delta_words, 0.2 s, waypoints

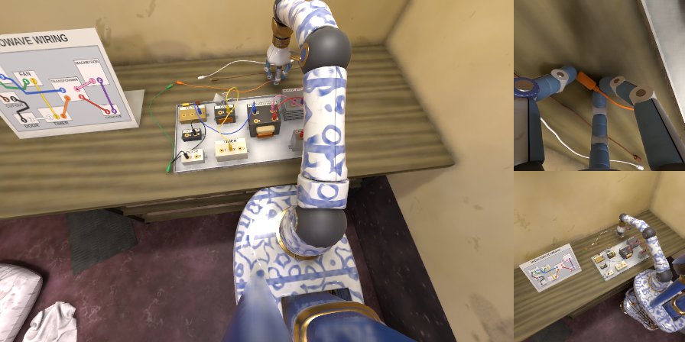R 76 588 674, -4 100 -2, -84 -4 -55, 22, tips 0 -39 148, 8 4 147, -8 5 147. Base. Head -7 66. Camera 1456, 0 91 41, 100 0 0

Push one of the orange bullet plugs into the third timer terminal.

R left 1 down 3 near 1 tipaway 0 close 2t500500497i500500500m500500500 B500500500
